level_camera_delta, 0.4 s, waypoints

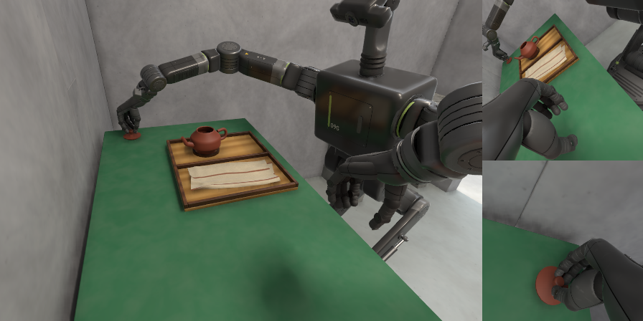R -397 432 931, 0 100 0, -100 0 9, 9, tips 15 34 124, 21 61 126, 4 56 125, -12 53 122, -28 55 109. L 217 291 344, 0 100 0, 34 0 -94, 40, tips 15 -19 125, 21 -74 125, 4 -74 125, -13 -74 122, -28 -77 109. Base. Camera 466, 2 51 86, 100 -4 0

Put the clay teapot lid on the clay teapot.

R507468497500500500491t501511497i499492497m500498499r500500500l500500500 L500500500500500500499t500500500m500500500r500500500l500500500 B500500500
